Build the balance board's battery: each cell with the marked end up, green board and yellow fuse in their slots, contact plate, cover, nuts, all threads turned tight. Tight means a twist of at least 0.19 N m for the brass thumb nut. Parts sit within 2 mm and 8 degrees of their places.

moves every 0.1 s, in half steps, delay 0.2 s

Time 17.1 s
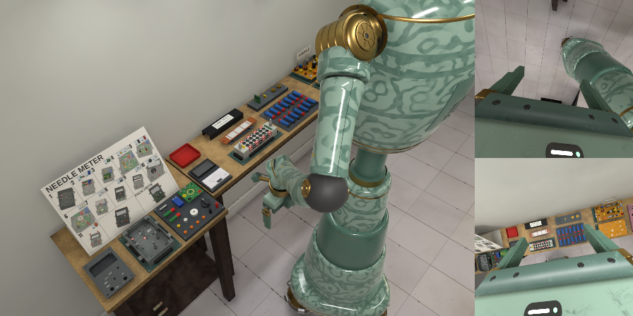C545 R526640607465587535571500571110e616579592 L518750433500600500571500570110e537652377

R500550500e499546502 L501550498e499546504
R500546500e500544503 L500546500e500544503
R500542500e502540501 L500540500e499540502
R501540498e502538501 L500538500e499538502
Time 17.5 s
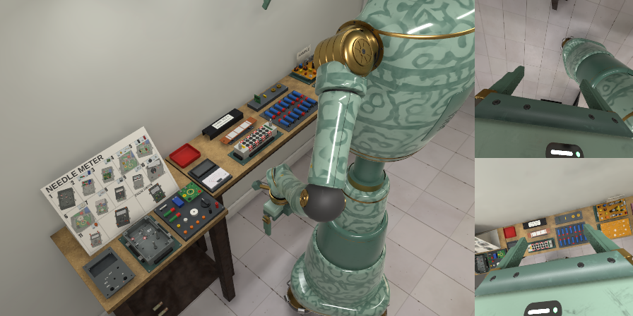C545 R526650607465587535571500570110e616588593 L518760433500600500571500571110e536661378

R501536498e502536501 L500538500e499538502
R500534500e502536501 L500536500e498538499
R500538500e500540500 L501538498e498538499
R500544500e500542503 L501542498e499540502
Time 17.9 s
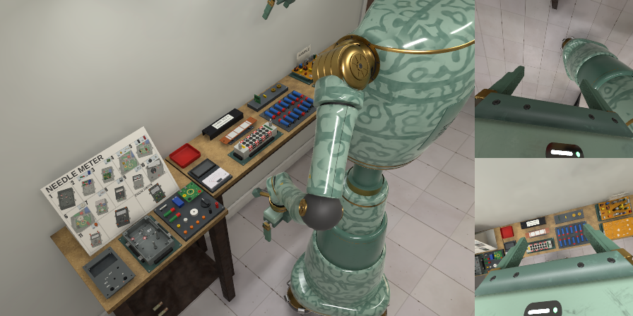C545 R526659607465587535571500570110e616597593 L518769433500600500571500571110e536670378

R500538500e502538501 L500536500e497538500
R500538500e502538501 L500538500e498540499
R501540498e500542503 L501542498e500542500
R501542498e500542503 L500544500e499542502
